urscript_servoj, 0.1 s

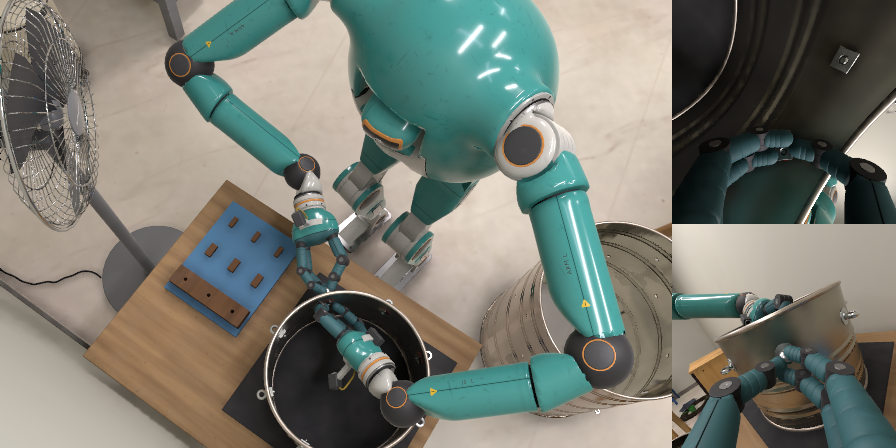R joints 75 39 -89 118 129 42 38, 414 140 133, 50 86 0, 80 -47 -37, 0, tips 0 -5 144, 12 8 147, -12 -1 143. L joints 73 81 -72 99 -20 56 -76, 442 165 131, -14 -90 -41, 39 -43 81, 3, tips 0 13 130, 12 0 127, -12 -13 132. Torso joints 420. Base. Camera 644 344 1253, -27 -24 -93, -74 68 4
servoj([1.3026, 0.6796, -1.5537, 2.0615, 2.2519, 0.7403, 0.6693]) # right
rq_move(255) # right
set_thumb([0.000, -0.005, 0.144]) # right
set_index([0.012, 0.008, 0.147]) # right
set_middle([-0.012, -0.001, 0.143]) # right
servoj([1.2790, 1.4120, -1.2587, 1.7241, -0.3412, 0.9780, -1.3303]) # left
rq_move(249) # left
set_thumb([0.000, 0.013, 0.130]) # left
set_index([0.012, 0.000, 0.127]) # left
set_middle([-0.012, -0.013, 0.132]) # left
set_torso([0.420])
set_base([0.000, 0.000, 0.0000])

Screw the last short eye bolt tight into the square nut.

servoj([1.1904, 0.6762, -1.4362, 2.0686, 2.2817, 0.6494, 1.0221]) # right
set_thumb([0.000, 0.016, 0.132]) # right
set_index([0.012, -0.017, 0.134]) # right
set_middle([-0.012, -0.012, 0.136]) # right
servoj([1.2764, 1.4092, -1.2603, 1.7262, -0.3423, 0.9734, -1.3315]) # left
rq_move(255) # left
set_thumb([0.000, 0.004, 0.124]) # left
set_index([0.012, -0.001, 0.127]) # left
set_middle([-0.012, -0.001, 0.125]) # left
set_torso([0.421])
